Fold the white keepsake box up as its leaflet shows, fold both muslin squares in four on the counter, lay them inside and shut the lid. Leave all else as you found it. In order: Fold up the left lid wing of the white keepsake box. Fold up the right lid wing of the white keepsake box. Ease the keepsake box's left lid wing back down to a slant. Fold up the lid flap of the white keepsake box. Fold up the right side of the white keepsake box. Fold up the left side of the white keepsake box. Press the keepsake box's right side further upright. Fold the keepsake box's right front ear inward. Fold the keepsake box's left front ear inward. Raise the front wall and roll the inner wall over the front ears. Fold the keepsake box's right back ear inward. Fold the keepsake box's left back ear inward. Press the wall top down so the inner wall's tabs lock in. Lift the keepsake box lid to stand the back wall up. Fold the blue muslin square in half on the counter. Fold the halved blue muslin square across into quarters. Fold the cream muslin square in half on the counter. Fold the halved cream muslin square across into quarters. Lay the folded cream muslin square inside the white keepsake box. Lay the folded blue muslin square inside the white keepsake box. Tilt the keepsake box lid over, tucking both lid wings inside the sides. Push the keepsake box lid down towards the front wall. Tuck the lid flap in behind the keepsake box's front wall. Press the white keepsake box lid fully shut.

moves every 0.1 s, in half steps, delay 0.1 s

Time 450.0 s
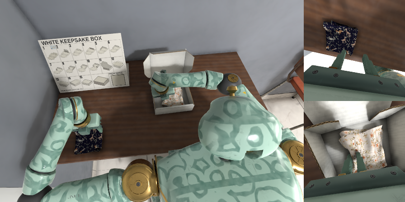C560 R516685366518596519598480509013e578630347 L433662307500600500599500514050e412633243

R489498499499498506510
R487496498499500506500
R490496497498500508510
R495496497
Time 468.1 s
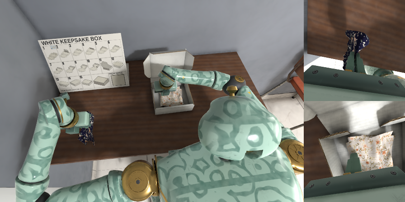C560 R513683370493598517599504514000e587636350 L428650309497599517599501511004e413632239

R504456496500500496500 L541476525501500498500
R510458498 L544482524
R513458497501502498500 L543486526
R521462499501502498500 L545488527
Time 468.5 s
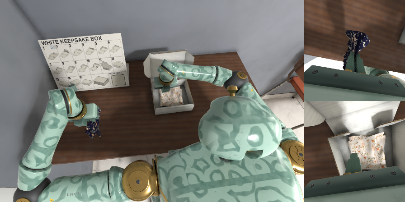C560 R513674370496598517599501514000e586629350 L436645315498598517599500511004e411629249

R525466499 L545488527
R531470500 L545488527
R535474497 L544490528e503484553
R538478499e535490506 L546492529e506480552
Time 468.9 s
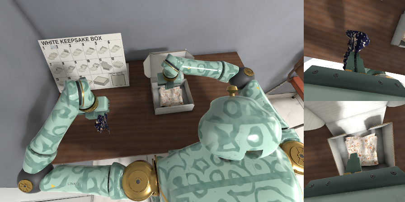C560 R518667369497598517599501513000e591624351 L446643321498599517599500511004e411626261

R540480500e535494506 L544492528
R542484501499500497500e535496506 L543494530
R541484503 L542494532
R543490503 L542496532502498501500
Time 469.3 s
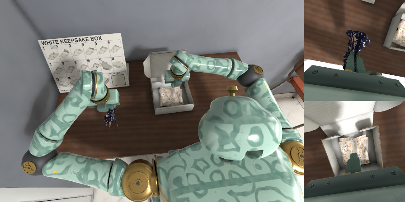C560 R527662370497598518599500513000e598622352 L455641327498599517599500511004e413623272

R545492504 L542496532
R545494504 L543498530
R545496504 L543498530
R545496504 L542498532
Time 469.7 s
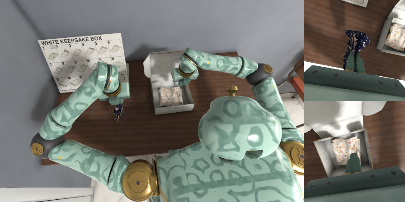C560 R536661371498598517599500513000e607622353 L464641334497599517599501512004e416621284

R545496504 L542496532
R545496504 L542496532
R545498504 L542496532
R544498506 L542498532
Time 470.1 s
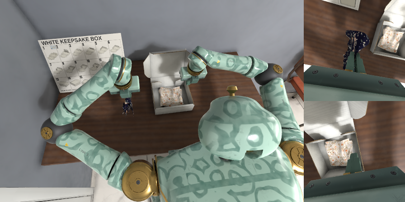C560 R545660372498598517599500513000e616622352 L473641341497599517599501512004e421619295

R544498506 L542498532501498498500
R543498508 L543498530e529486537
R543500508 L544498528e531480533
R544500511 L544498528e533488537
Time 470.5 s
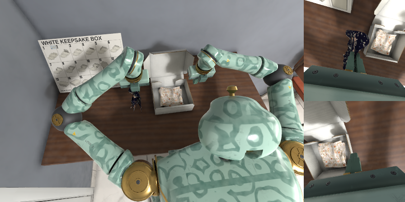C560 R555660373498598517599500513000e625622351 L482641349498599517599500513004e427617304

R543502512 L545498527
R541504516 L546500525
R541504516 L546498525
R542502514 L546498525
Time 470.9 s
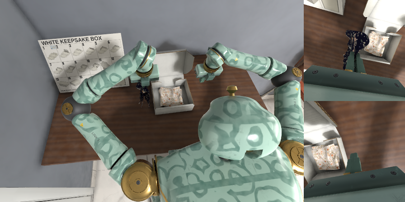C560 R563661376498598517599500513000e633622349 L491640355498599517599500513004e435615312

R541502516 L546500525
R541504516 L548500524
R539504515 L547500523
R534502512 L538500519
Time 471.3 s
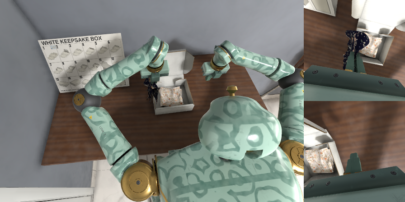C560 R572662380498598517599500513000e640623346 L501641360498599517599500513004e443613319

R524502510 L525500512
R512500504 L513498506
hold
L501498498
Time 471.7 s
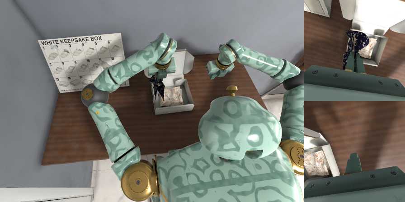C560 R578662382498598517599500513000e643624345 L507641363498599517599500513004e448613323

hold
hold
hold
hold
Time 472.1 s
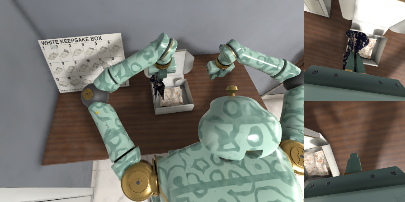C560 R578662382498598517599500513000e643624345 L507641363498599517599500513004e448613323

hold
hold
hold
hold
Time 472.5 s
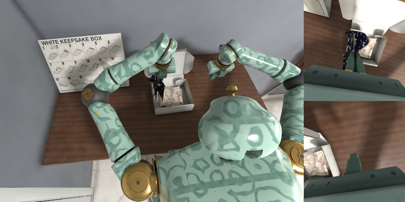C560 R578662382498598517599500513000e643624345 L507641363498599517599500513004e448613323

hold
hold
hold
L504500500
L511502501
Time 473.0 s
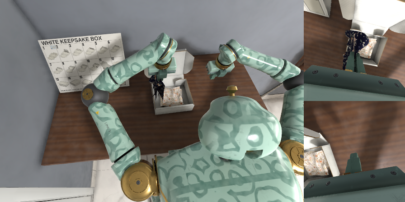C560 R578662382498598517599500513000e643624345 L507641363498599517599500513004e448613323

L519506503
L521508502
L523508503
L521510503
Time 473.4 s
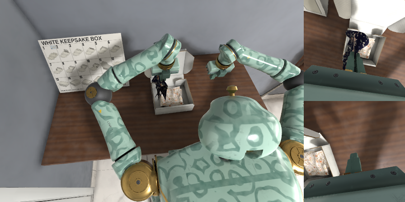C560 R578662382498598517599500513000e643624345 L511642364498599517599500513004e451613324

L517514502
L513520500
L509522500
L506522501
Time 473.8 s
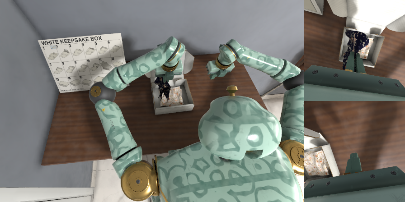C560 R578662382498598517599500513000e643624345 L515646365498599517599500513004e454615326

L503524499
L499522497
L491520496
L487518496
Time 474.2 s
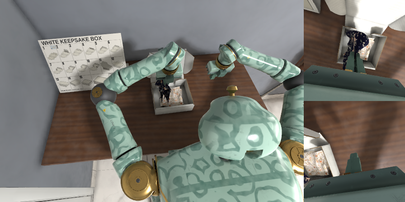C560 R578662382498598517599500513000e643624345 L515651365498599517599500513004e453619327

L482516496
L480512495
L482508496e487514494
L488506496
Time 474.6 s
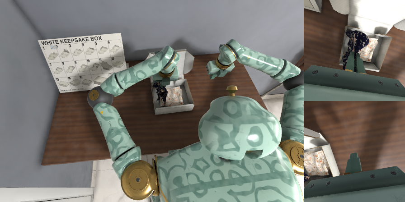C560 R578662382498598517599500513000e643624345 L511655364498599517599500513004e450622326

L492504498
R500500500
hold
hold
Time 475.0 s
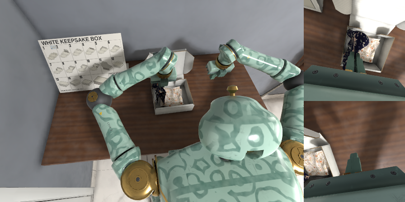C560 R578662382498598517599500513000e643623345 L509655364498599517599500513004e448623325

hold
L501498498
hold
L499500497
L497506496
L499512497
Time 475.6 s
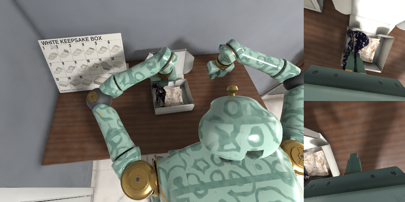C560 R578662382498598517599500513000e643623345 L510655364498599517599500513004e448623325

L505516498
L516518499501500503500
L524516501500500504500
L528512503499498506500
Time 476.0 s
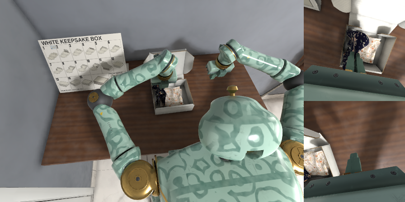C560 R577662382498598517599500513000e643623345 L511659364497598517599501513004e449625326

L528510503
L528512503500500504500e525492512
L526516502500500504500e525492512
L526516502500498504500e528494512
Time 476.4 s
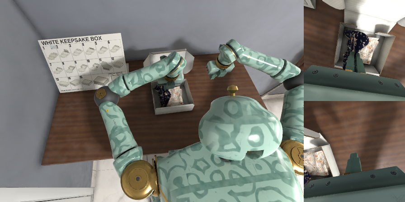C560 R577662382498598517599500513000e643624345 L517662365493598516599504514004e455625329

L526514502500498504500
L524516501500500504500
L524518501500500504500
L524518501500500504500
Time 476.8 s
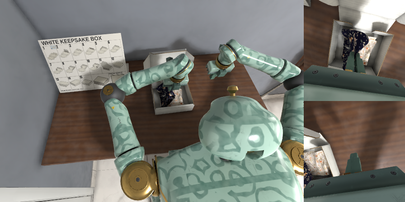C560 R578662382498598517599500513000e643623345 L522665365490598516599508514004e461624331

L524518501500498504500
L523520503499498506500
L521522502499500506500e531494509
L520522501499500506500e528494507
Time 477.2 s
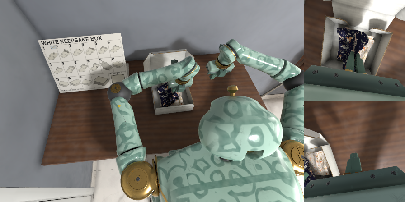C560 R578662382498598517599500513000e643623345 L527670366486598515598512515004e467625333

L518522500500498504500e523502507
L518520500500498504500
L513516500
L507508499501500503500
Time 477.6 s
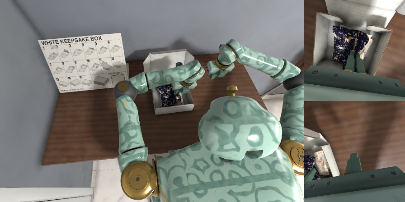C560 R577662382498598517599500513000e643624345 L531675366482597514597516516004e473625335

hold
hold
hold
L503506499
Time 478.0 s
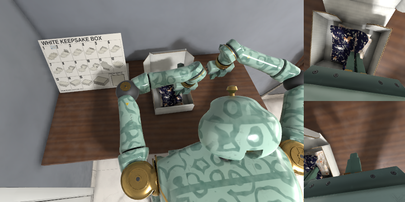C560 R578662382498598517599500513000e643624345 L532676366481597515597517516004e474626335

L506514501499500502500
L508518502
L507518499501500503500
L505518498
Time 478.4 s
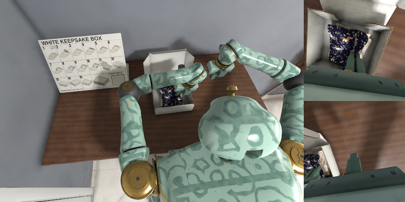C560 R578662382498598517599500513000e643624345 L533679367480597514597518516004e475627336

L504516500
L504516500
L503516499
L501512498
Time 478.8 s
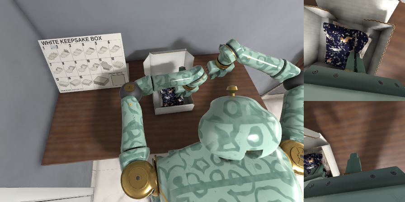C560 R578662382498598517599500513000e643624345 L534683367479597515597519516004e477629336

hold
hold
hold
L504498500
L511498501500500500510
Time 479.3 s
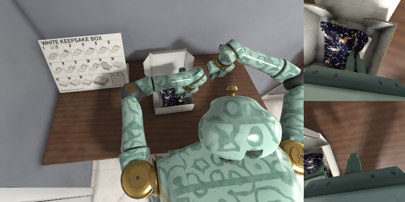C560 R578662382498598517599500513000e643624345 L534684367479597515597519516004e477630336

L511498501
L509498500500500496510
L509498500
L509498500501500494508
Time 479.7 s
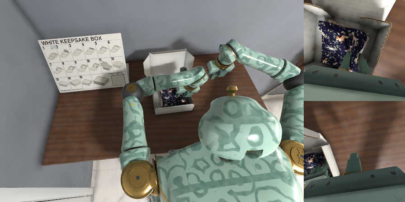C560 R578662382498598517599500513000e643624345 L536684367481597515597517516022e478630336

L511496501501502494500
L509496500502502492508
hold
hold
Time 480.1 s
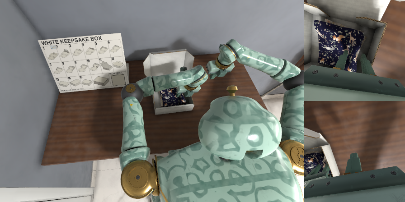C560 R578662382498598517599500513000e643624345 L538684368485598515598512515038e478632336

hold
L500492500
L500484500499500497500
L498474499500500496500
L496468498501500494495
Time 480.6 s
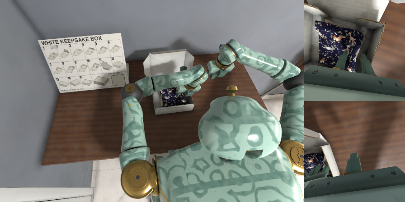C560 R578662382498598517599500513000e643624345 L538682368486598515598512515038e477631336

L496464498501502494500
L494466499501502494495
L492466498501502494500
L490468497501500494495
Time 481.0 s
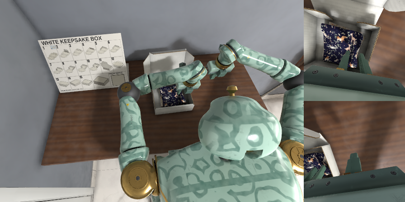C560 R578662382498598517599500513000e643624345 L538675368491598516599507514028e474628336

L490466497501500494500
L489468499501502494497
L492474498501502494500
L495480497
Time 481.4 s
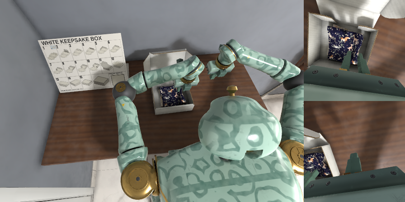C560 R578662382498598517599500513000e643624345 L535669368496598517599502513020e470625334

hold
hold
hold
hold
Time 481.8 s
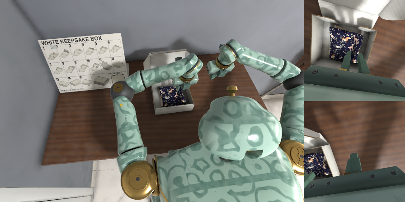C560 R578662382498598517599500513000e643624345 L535666367497598517599500513020e469624334

R499500502 L486496497500500500497
R497502505 L471494495500500500491
R496502512502500501500 L455492491e460506487
R496502516 L445490490500500500496
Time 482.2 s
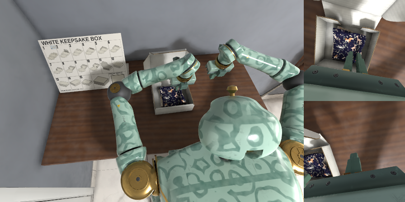C560 R577663383498598517599500513000e643624345 L531666367497598517599500513011e466624333

R496504516504500502500 L440488490
R495506515 L438490490500500500495
R495504515 L438492490
R495504515502500501500 L437494491
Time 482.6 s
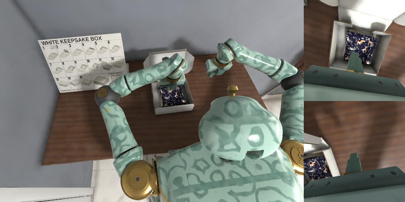C560 R576664387497598519599501513000e642624346 L518664365498598517599500513000e455625329

R495504515504500502500 L439494492502500501500
R496504516 L439496492
R496504516 L437498491502500501500
R496504518502500501500 L436500493502500501500
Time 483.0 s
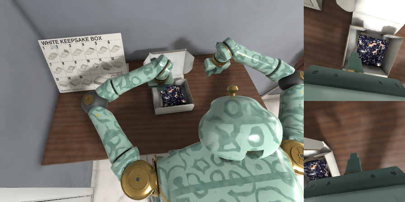C560 R575665391496598520599501513000e640625346 L505663363498598519599500512000e444624322

R495504515504500502500 L438502494504500502500
R495504515 L438502494
R495504515504500502500 L440500495504498502500
R496504518 L440500499504498500500
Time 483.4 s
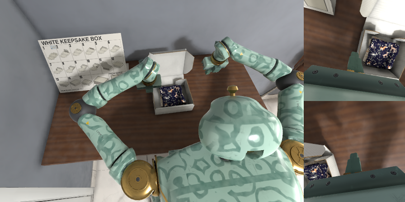C560 R574666394495597522599502513000e638626347 L492663362497598521599500513000e434625314

R496504516 L442504509504500500500
R495504515502498501500 L445506517504500502500
R496504518504498500500 L450508529504500502500
R496504516 L455508536506500501500
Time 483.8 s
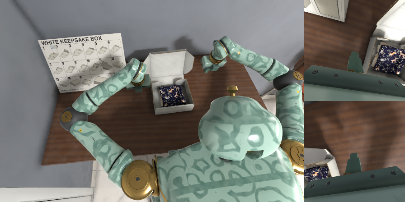C560 R573667398494597523599502514000e637627348 L479664365497597524599500513000e427627307

R496504516504500502500 L463510544506500501500
R495504515 L469510549504500500500
R496504516 L481512553505500498500
R496504516502500501500 L488514556
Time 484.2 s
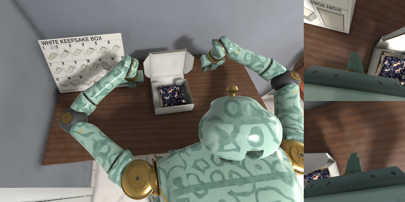C560 R572669402494597525599503514000e635628349 L472667375497596527599500513000e427628306

R494504517504500502500 L490514560504502497500
R496504516 L493512559
R496502512 L494510548504500497500
R498500508502500501500 L497508534
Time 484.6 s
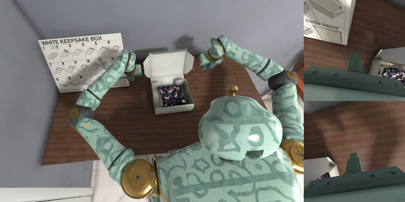C560 R571670406493596526599503514000e633629349 L469670387499596528599498512000e431630311

R498500504 L500502518
hold
hold
hold
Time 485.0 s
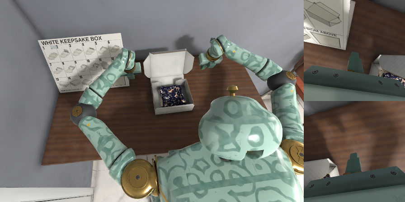C560 R571670407493596527599504514000e632629350 L469671390499596529599497512000e433631313

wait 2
R499500502 L499500502
R498500504501502498500 L500502504
R496504507 L500502509497498501500
R496504509499502497500 L498504513
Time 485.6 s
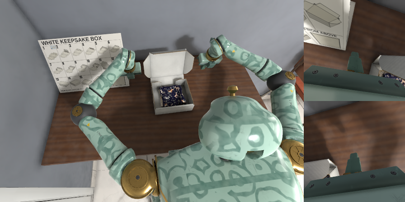C560 R571670407493596527599503513000e631629350 L469671391499596529599497512000e433631313

R497506510498504499500 L500504513497498501500
R497504510498504499500 L498504513499498502500
R497506510 L500502513499496502500
R496506509499502497500 L500502513499496502500
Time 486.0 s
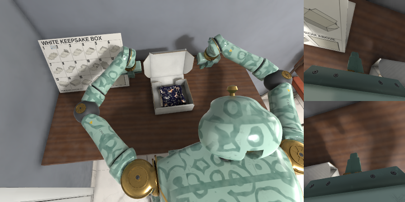C560 R570672409495596526599502511000e629629351 L469672394498596527599498514000e436631316

R496506509499504497500 L500504513497498501500
R495504511 L498504513497498501500
R496504509501502498500 L498504513499496502500
R494506508499502497500 L500504513499496502500
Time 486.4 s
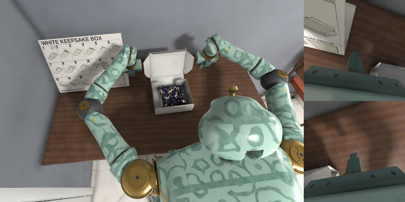C560 R569673412497597525600501509000e625630351 L468674397497597525599499516000e439631318

R492502503 L501502512
R489500499500502500515 L507502508499500502510
R489496495 L512500504
R488496492502500501528 L514498498500500500513
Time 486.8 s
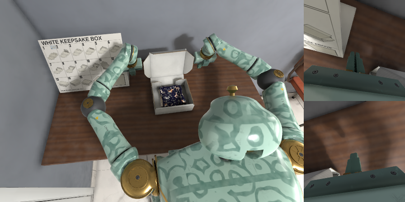C560 R567674413498597524600500508000e622630352 L469675400495597524598500518010e441631321

R489496490e496508503 L514496494
R488498488500500500517 L515496492500500500517
R487498489 L515496492
R487498489500500500518 L515496492500498500519
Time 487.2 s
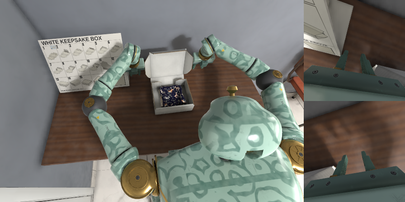C560 R565674411498597525600500508045e622631352 L472674399495597524598500518040e442631321

R487498491 L517498493
R487498491500500500521 L518498495500500500524
R486498493 L517498497
R486498493501500498514 L515498496500500500515
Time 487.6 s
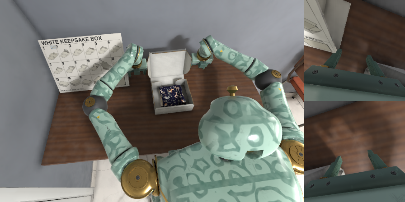C560 R562674410498597525600500508084e620630352 L475674398495597524598500518083e443631322

R489498495 L513498497
R491498496 L510498498
hold
hold
